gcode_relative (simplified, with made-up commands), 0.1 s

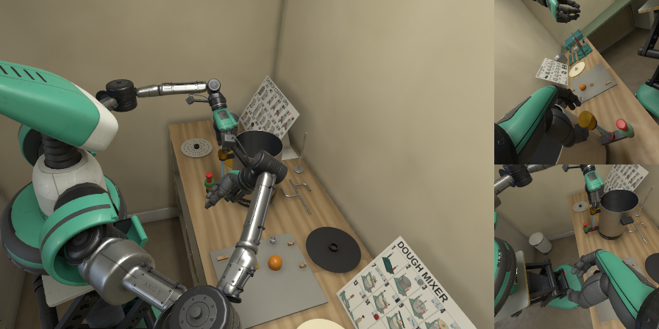R 308 -170 412, -68 17 -71, 58 72 -38, 29, tips 15 25 124, 24 69 125, 6 69 125, -10 40 66, -21 39 60. L 537 171 283, -3 -17 -99, 11 98 -17, 46, tips 16 -17 124, 24 -78 125, 6 -78 125, -10 -42 60, -22 -40 54. Base. Camera 34 -704 1034, 45 63 -64, 84 -54 6

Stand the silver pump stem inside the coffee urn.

T1 G91 G1 X0.0 Y0.0 Z0.0 A0.0 B0.0 C0.0 S29.6
T2 G91 G1 X4.4 Y11.4 Z11.7 A0.4 B0.4 C5.1 S46.2
T2 M100 (ring) 0.0 -0.7 1.5
T2 M100 (little) 0.3 -0.4 1.4
